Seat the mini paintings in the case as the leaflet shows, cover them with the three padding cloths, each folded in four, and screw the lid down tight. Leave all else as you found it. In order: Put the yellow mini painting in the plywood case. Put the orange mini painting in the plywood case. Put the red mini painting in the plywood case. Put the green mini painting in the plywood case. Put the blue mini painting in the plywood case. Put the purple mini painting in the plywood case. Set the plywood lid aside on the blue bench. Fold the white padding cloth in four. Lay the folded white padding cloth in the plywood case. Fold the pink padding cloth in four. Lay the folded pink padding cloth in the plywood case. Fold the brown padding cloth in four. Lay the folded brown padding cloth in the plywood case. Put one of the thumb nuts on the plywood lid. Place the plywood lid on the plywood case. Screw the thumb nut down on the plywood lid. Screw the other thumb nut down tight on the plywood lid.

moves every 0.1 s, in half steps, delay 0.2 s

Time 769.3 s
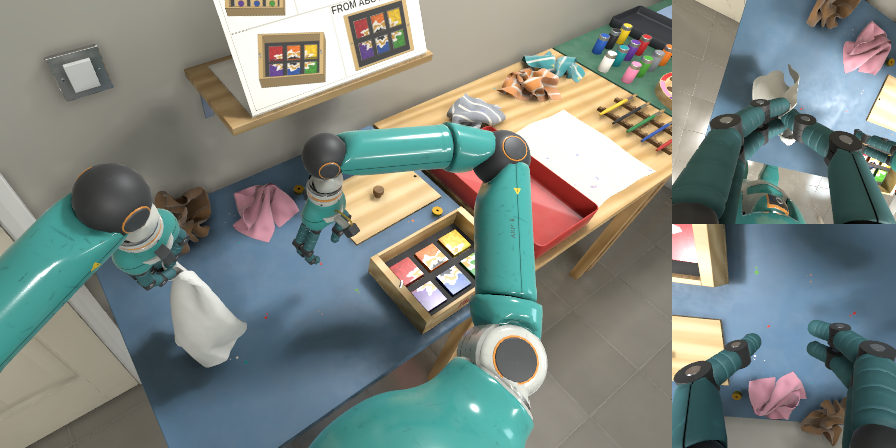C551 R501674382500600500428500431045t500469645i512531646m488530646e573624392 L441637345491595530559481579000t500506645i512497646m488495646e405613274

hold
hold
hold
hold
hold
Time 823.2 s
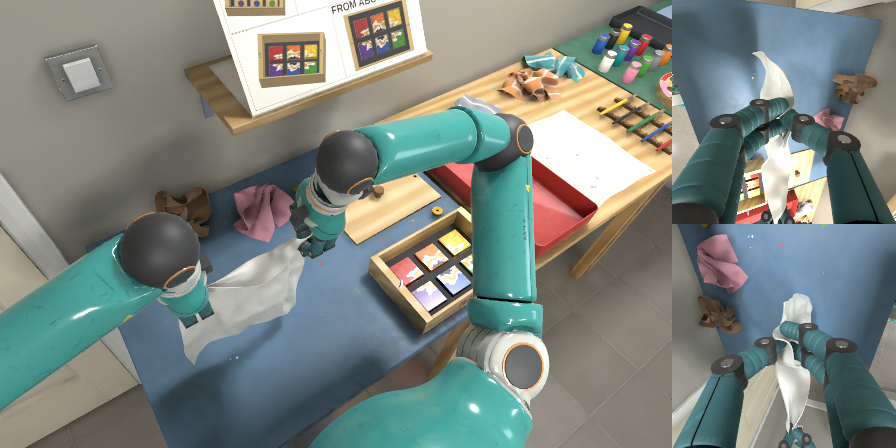C551 R493640362476594525552534421000t500495647i512504647m488507647e566609384 L451640333484594531447466578000t500504644i512496646m488496646e406609269

R519510477 L513516475499500497500
R520514473499498497500 L515520471
R520520473497498497500 L515526471497500497500
R520526475495500496500 L514530473
R514534484495500496500e508504503 L509536480495498496500
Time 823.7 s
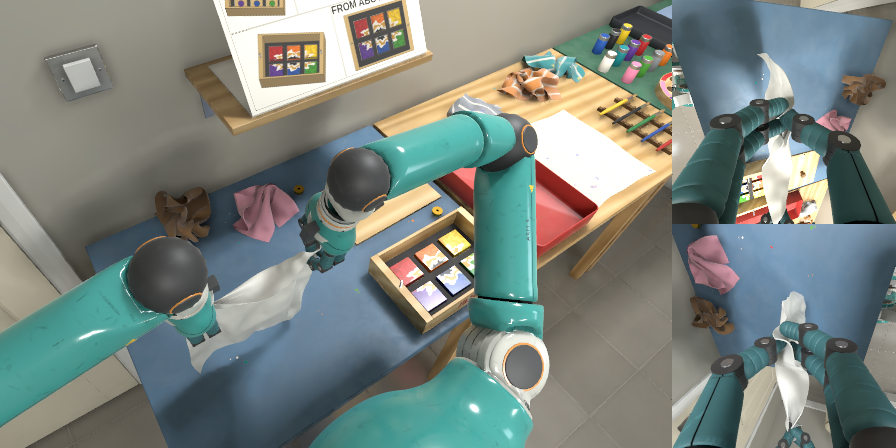C551 R497643356477594524553533422000t500495647i512504647m488507647e567609383 L454644327486594531447467578000t500504644i512496646m488496646e405610267

R505538493493500495500 L505540487493500495500
R495536509493500495500 L497540503493500495500
R486534522493500495500 L488536517493500495500
R481530529493500495500 L483532524493500495500
R481526529493500495500 L482528527493500495500
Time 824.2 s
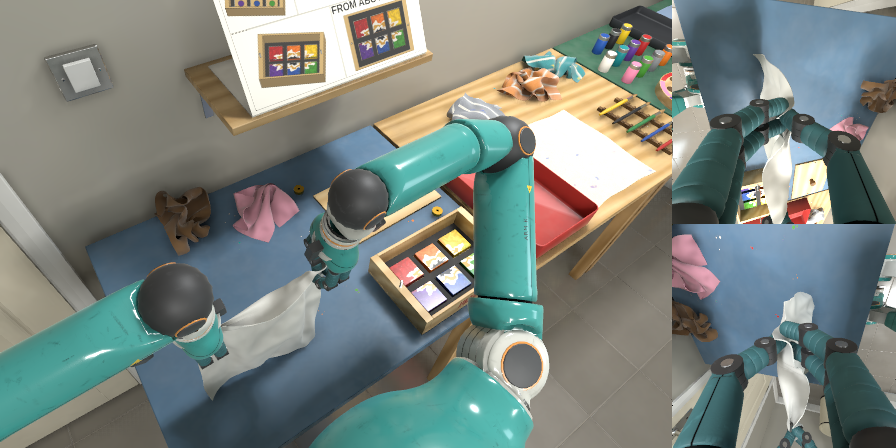C551 R499653354481596519554527420000t500495647i512504647m488507647e568612385 L455654324489596526445473579000t500504644i512496646m488496646e403613266

R479524529495500496500 L480524531493500495500
R478520532495500496500 L480522533495500496500
R477518534495500496500e491512507 L477520534495500496500
R477516534494500498500 L477518534495500496500
R477516534494498498500 L477516534495500496500
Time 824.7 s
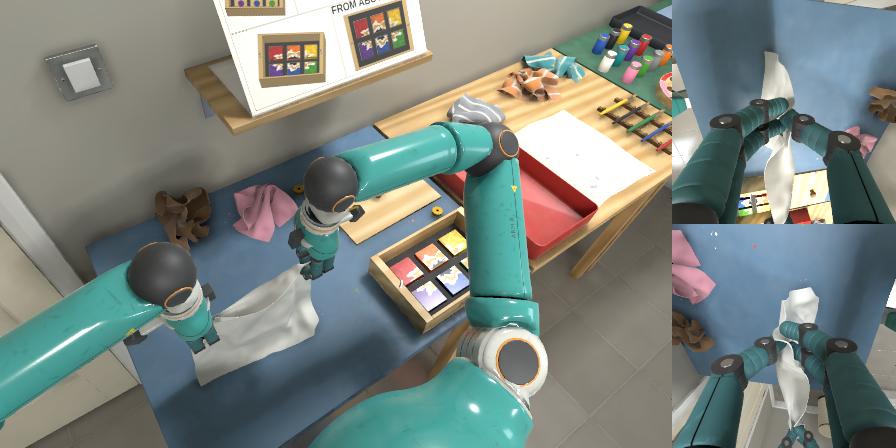C551 R493659363485598513555519418000t500495647i512504647m488507647e565618389 L450662332493598520444480581000t500504644i512496646m488496646e401618270

R477518534495500496500 L477516534495500496500
R478518532497500497500 L477518534495500496500
R478520530497500497500 L477520534495500496500
R480522531495500496500 L478522532497500497500
R480524531 L480522531496500499500
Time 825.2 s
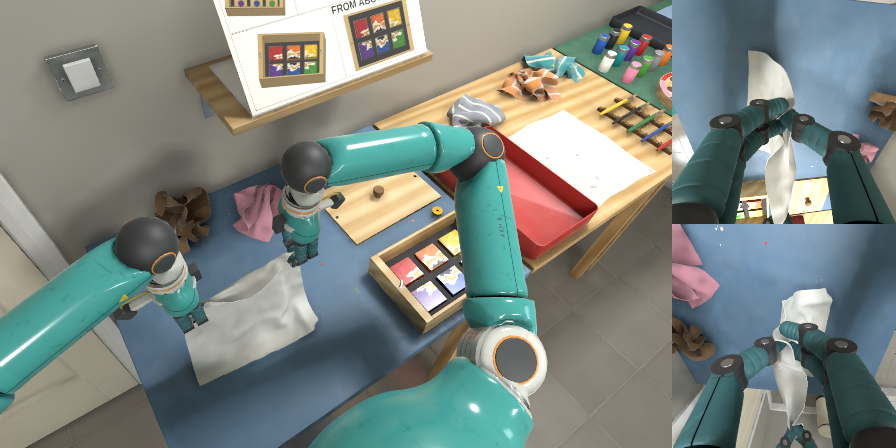C551 R487664372488599508555514418000t500495647i512504647m488507647e562622391 L443667342497599514444487582000t500504644i512496646m488496646e400623275

R478524530496500499500e486512503 L480524531494500498500
R479526529494500498500e486512503 L480526531495500496500
R481526529497500497500e483516505 L481528529497500497500
R482528527497500497500e483516505 L481528529497500497500
R482528525496500499500 L481528529
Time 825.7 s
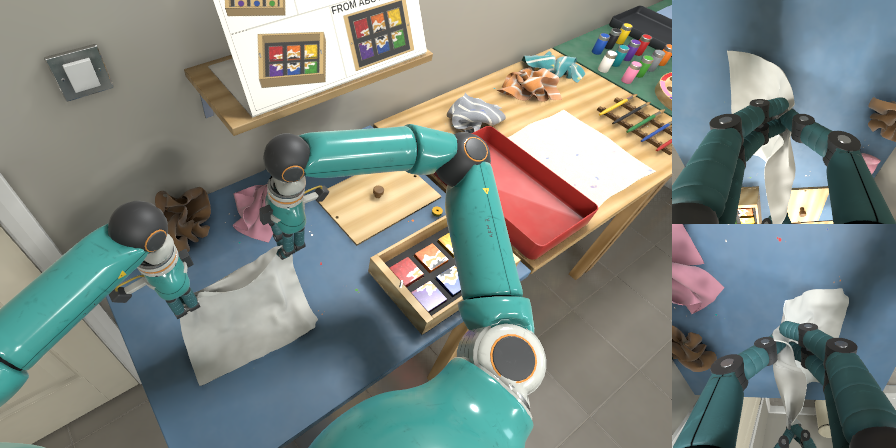C551 R481671380491600503556508417000t500495647i512504647m488507647e557626392 L438673350501600509444493582000t500504644i512496646m488496646e400627281

R482528527496500499500 L482528527496500499500
R482532527 L482530525496500499500
R482532525499500497500 L482532525496500499500
R486530522497500497500 L483532524
R486528521496500499500 L486530522499500497500
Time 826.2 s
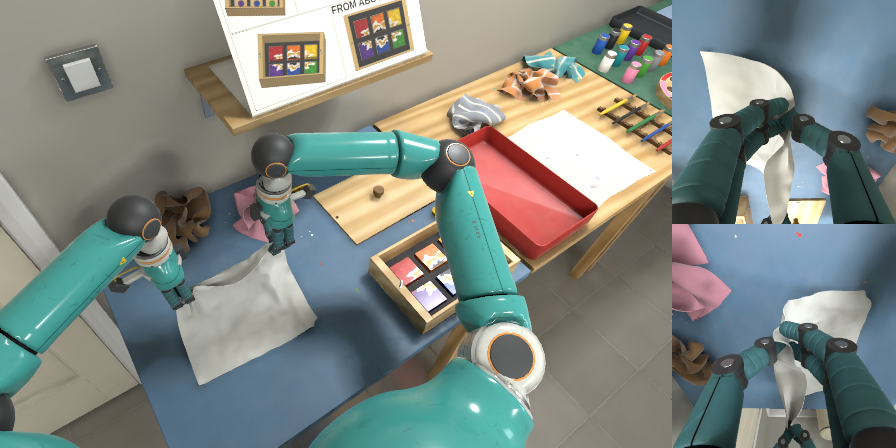C551 R476679388494600500556504417000t500495647i512504647m488507647e553631394 L432681358503600506444497583000t500504644i512496646m488496646e401632287

R487526519 L486526521499500497500
R488524515498500499500 L489524517
R491520512 L491520512498500499500
R494514511 L493514508e504498506
R496508505 L498508506e503498503
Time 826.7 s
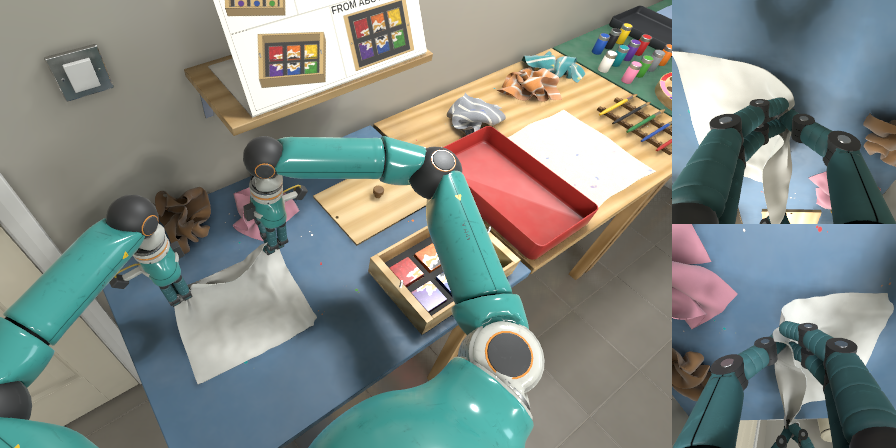C551 R472686393495600497556500417000t500495647i512504647m488507647e548636394 L429689364504600504444499583000t500504644i512496646m488496646e402636291

Re501494498
L500500500
hold
hold
hold
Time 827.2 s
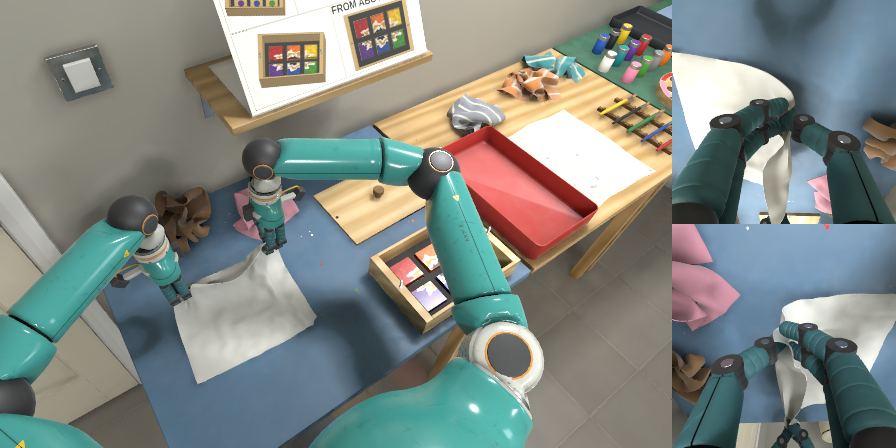C551 R472687394495600498556501417000t500495647i512504647m488507647e548636394 L428691365505600503444500583000t500504644i512496646m488496646e402637292

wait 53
R505494491 L502498494502500501500
R512490483504502501500 L505496487503502503500
R518486475507502505500 L507494481507502505500
R520488469507502505500 L511496476509502505500
R521494465507502505500 L512498472509502505500
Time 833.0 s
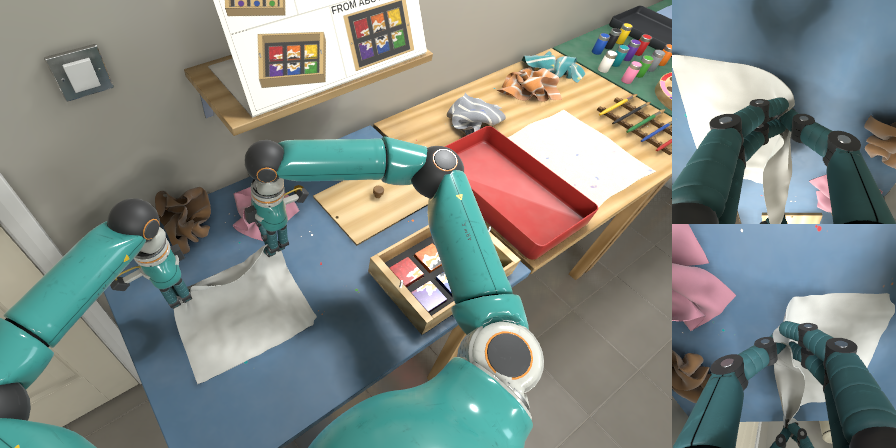C551 R474686392494600500555503417000t500495647i512504647m488507647e549636394 L429690363503600505445497583000t500504644i512496646m488496646e401636291

R522500463507504505500 L512502472508502507500
R523504461508504507500 L514506473508504507500
R523508461508502507500e523490500 L514510473507504505500
R524512462509502505500e520490499 L515512471507502505500
R523514461509502505500e517494500 L515512471509502505500
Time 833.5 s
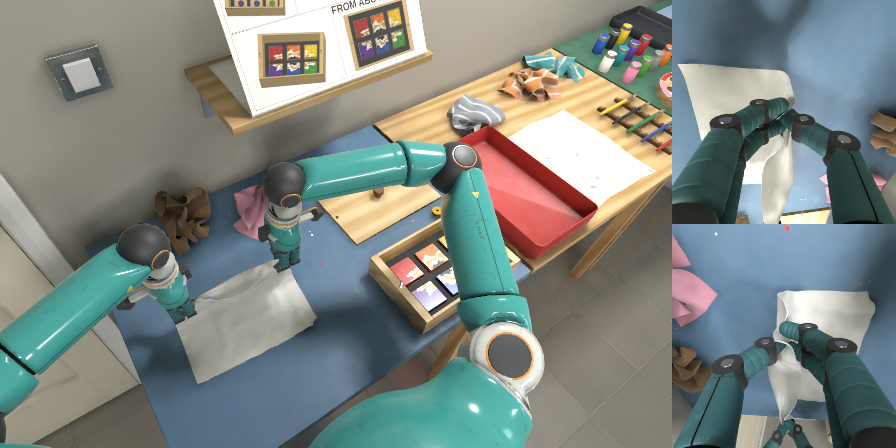C551 R479686382488599508553513416000t500495647i512504647m488507647e556633395 L432691356497599514447487584000t500504644i512496646m488496646e398635283

R522516463506502506500e515500501 L515512471509502505500
R519516464506502506500e511496500 L515512471509502505500
R521520465509502505500 L517514472508502507500
R521520465508502507500 L517514472508500507500
R520524467508502507500 L517514472509500505500
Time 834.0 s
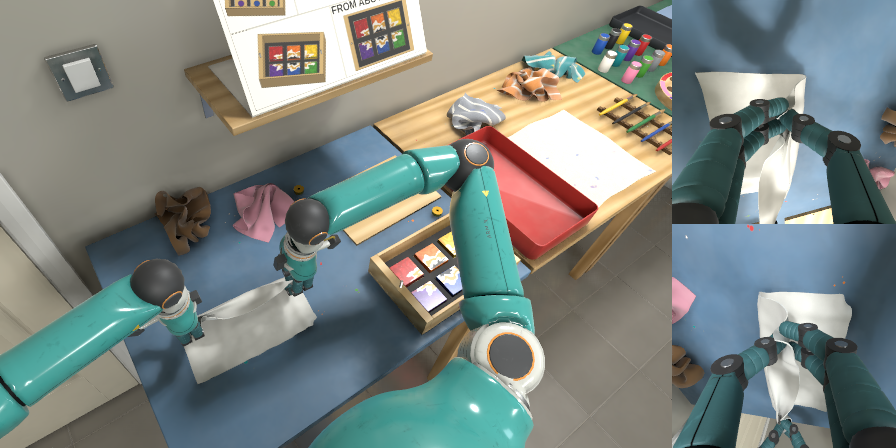C551 R485690371483597516550522416000t500495647i512504647m488507647e561632395 L436694348492597522450477583000t500504644i512496646m488496646e396635277

R518528468507502505500 L514516473509502505500
R514532473505502504500 L509520480507502505500
R512532479505500504500 L507524488505500504500
R509530486 L505526493
R507528492502500501500 L504526495e501504504
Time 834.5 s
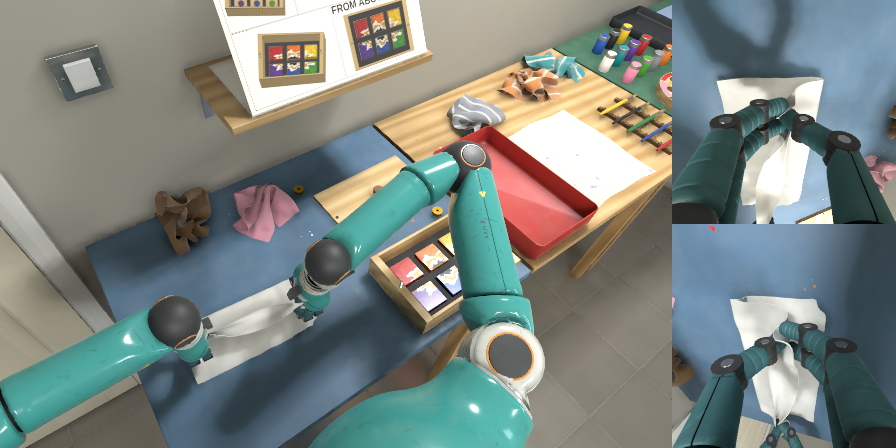C551 R490698363478595523547531417000t500495647i512504647m488507647e560633395 L440699342487595530452468582000t500504644i512496646m488496647e394636273

R505524493 L503522497502500501500
R504520495 L501518498
L500510500
R500502500
hold
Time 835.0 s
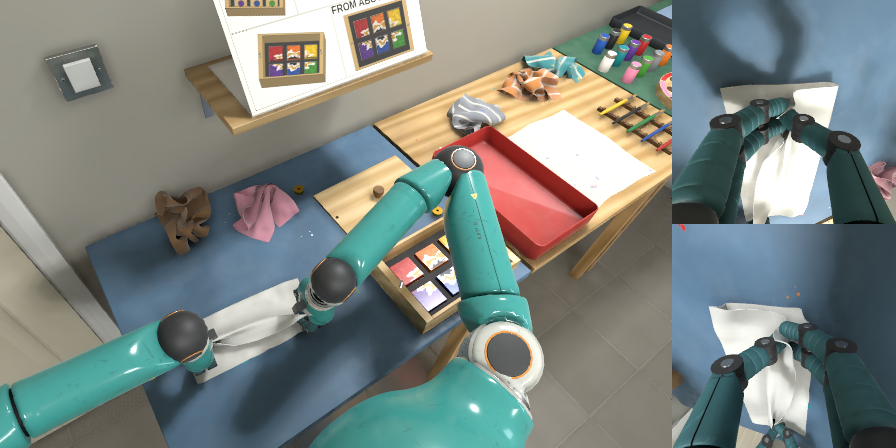C551 R492704361478594525547532418000t500495647i512504647m488507647e558636396 L440705341486594531452466581000t500504644i512496646m488496647e394638274

hold
hold
hold
R500500500502500501500
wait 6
Rt500519488i500488493m500485492 Lt500486491i500511493m500512493
Rt500500496i500504498m500502497 L501500498t500503498i500495498m500496498
R500500500499502502500t500482499i500518500m500516499 Lt500519501i500482500m500482500
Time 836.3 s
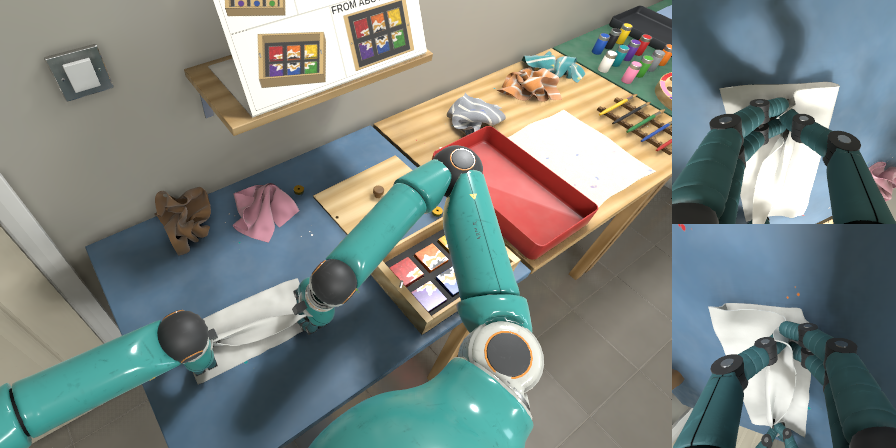C551 R492704361477594525547533418000t500495647i512504647m488507647e558637396 L440705341486594531452466581000t500504644i512496646m488496647e394638274

R501498498t500479500i500520501m500519500 L503498499499500502500t500522502i500479501m500480501
Rt500479501i500520501m500517501 L503498499t500520502i500482501m500482501
Rt500490500i500509500m500508500 Lt500509501i500491501m500492501
R500500500498500499500t500497500m500502500 L501500498t500502500i500497500m500497500
hold
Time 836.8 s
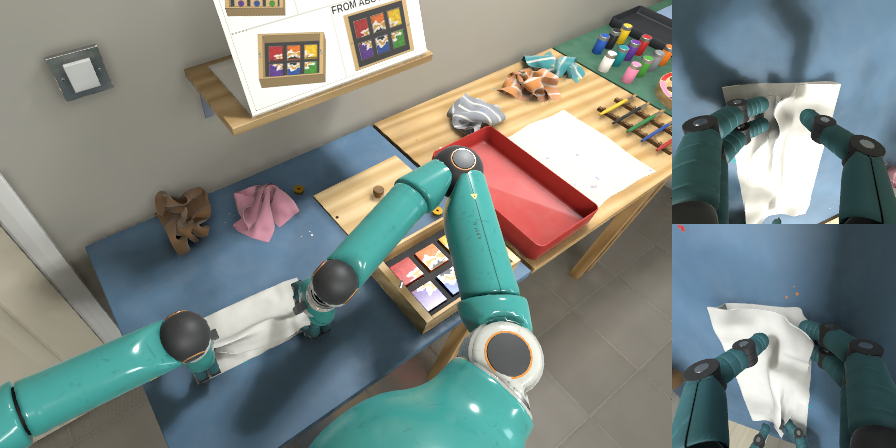C551 R492704361477594525546533418033t500474646i512524647m488524646e558637396 L441704340485594531453466581033t500526646i512476646m488476647e394638274

Rt500501500 L500500500502500501500
hold
hold
R507486492 L505486487498500499500
R514470486498500499500 L509472476496500499500
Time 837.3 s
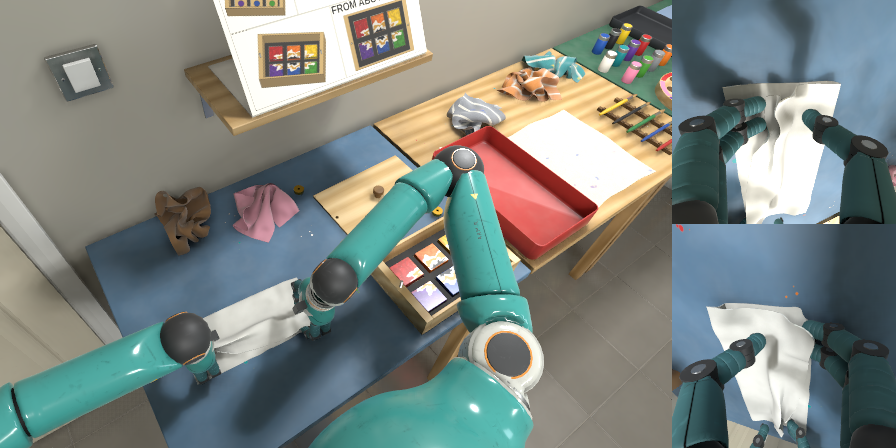C551 R492704361477594524546533417035t500474645i512525646m488525646e559637396 L441704340485594532453465581035t500527646i512475646m488475647e394638274

R509458488494508498500 L505460474495500496500
R500456494489516496500e503472491 L500456477495498492500
R495464496488524498500e499474491 L494462481495498492500
R493474495489528500500 L492470487496498494500
R493482495489530500500 L491478490498498495500
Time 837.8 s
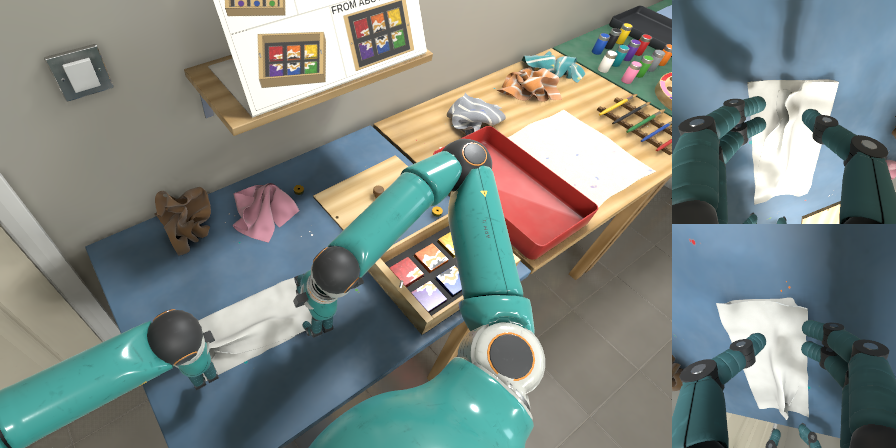C551 R493695359480596521539527412034t500474645i512525646m488525646e560631395 L442695334488595528451470582035t500526646i512475646m488475647e394634269

R493486495490532503500 L490482492498498495500
R491488495490532503500 L490482492498498495500
R489490494491532501500 L488482491498498495500
R489494494490532498500 L486484491498500495500
R487496495489530500500 L486486491497500497500
